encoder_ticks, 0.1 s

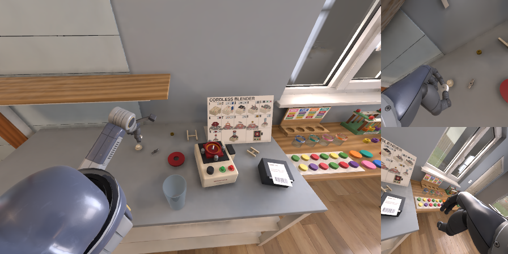R joints 67 64 -44 121 49 -93 27, 479 -319 337, 34 -3 -94, 94 -8 34, 26, tips 15 26 125, 24 68 126, 6 67 125, -10 40 66, -21 39 60. L joints 88 52 -62 104 30 -91 37, 414 518 165, 0 0 -100, -67 -74 0, 7, tips 17 -31 106, 18 -62 108, 6 -45 63, -10 -43 56, -22 -42 50. Torso joints 603. Base. Head 30 39. Camera 108 43 655, 67 38 -64, 50 -87 0
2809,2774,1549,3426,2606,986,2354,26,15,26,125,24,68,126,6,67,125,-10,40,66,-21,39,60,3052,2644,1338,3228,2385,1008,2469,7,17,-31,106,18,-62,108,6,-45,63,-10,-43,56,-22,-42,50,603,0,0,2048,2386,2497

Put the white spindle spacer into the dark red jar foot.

2810,2774,1548,3425,2606,986,2353,27,15,26,125,24,68,126,6,67,125,-10,40,66,-21,39,60,3051,2644,1338,3228,2385,1007,2470,0,17,-35,105,19,-56,105,6,-45,62,-10,-43,55,-22,-42,50,603,-1,-1,2116,2385,2497
